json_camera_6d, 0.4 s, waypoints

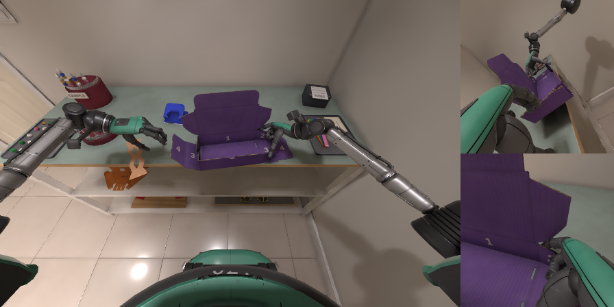R 136 -46 634, -59 60 54, -15 -74 66, 93, tips 14 -29 115, 21 116 119, 6 43 75, -10 40 66, -22 40 58. L -276 -32 561, 43 52 74, -90 34 29, 66, tips 15 -6 124, 24 -87 126, 6 -87 126, -10 -41 66, -21 -39 59. Base. Head 0 46. Camera 1302, 0 -61 -79
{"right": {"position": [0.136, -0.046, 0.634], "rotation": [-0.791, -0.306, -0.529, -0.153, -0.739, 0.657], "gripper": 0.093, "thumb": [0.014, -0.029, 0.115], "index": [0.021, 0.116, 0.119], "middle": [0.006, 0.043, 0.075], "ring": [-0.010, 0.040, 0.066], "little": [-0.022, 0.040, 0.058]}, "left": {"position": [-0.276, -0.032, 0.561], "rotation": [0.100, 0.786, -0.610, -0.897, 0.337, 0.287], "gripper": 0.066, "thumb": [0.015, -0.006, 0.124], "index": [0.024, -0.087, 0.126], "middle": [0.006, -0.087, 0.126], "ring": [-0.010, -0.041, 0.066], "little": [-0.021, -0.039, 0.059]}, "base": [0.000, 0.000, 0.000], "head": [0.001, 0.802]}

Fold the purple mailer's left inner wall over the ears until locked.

{"right": {"position": [0.135, -0.044, 0.636], "rotation": [-0.791, -0.306, -0.530, -0.155, -0.737, 0.657], "gripper": 0.078, "thumb": [0.012, -0.025, 0.117], "index": [0.021, 0.112, 0.121], "middle": [0.006, 0.044, 0.075], "ring": [-0.010, 0.041, 0.066], "little": [-0.021, 0.039, 0.059]}, "left": {"position": [-0.277, 0.000, 0.602], "rotation": [0.100, 0.783, -0.613, -0.900, 0.334, 0.280], "gripper": 0.066, "thumb": [0.015, -0.006, 0.124], "index": [0.024, -0.087, 0.126], "middle": [0.006, -0.087, 0.125], "ring": [-0.010, -0.041, 0.066], "little": [-0.021, -0.039, 0.059]}, "base": [0.000, 0.000, 0.000], "head": [0.001, 0.801]}
